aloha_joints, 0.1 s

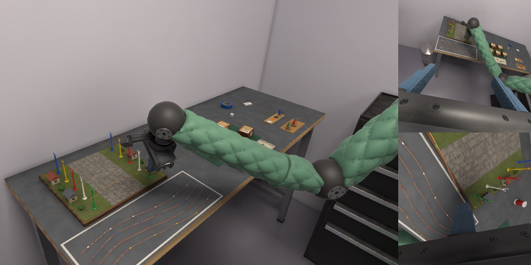R joints 29 9 6 87 -18 -104 148, 858 -472 121, 12 -39 -91, 26 -87 41, 0. L joints 46 39 -27 129 -99 80 9, 655 91 511, 28 -75 -60, -87 -46 16, 110. Torso joints 865. Camera 931 164 599, -27 -83 -49, -96 27 8
[0.811, 0.676, -0.466, 2.247, -1.725, 1.399, 0.166, 1.00, 0.512, 0.150, 0.110, 1.510, -0.310, -1.820, 2.582, 0.00, 0.865]

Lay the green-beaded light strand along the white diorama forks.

[0.810, 0.676, -0.466, 2.247, -1.725, 1.399, 0.165, 1.00, 0.498, 0.123, 0.092, 1.544, -0.459, -1.770, 2.564, 0.00, 0.866]
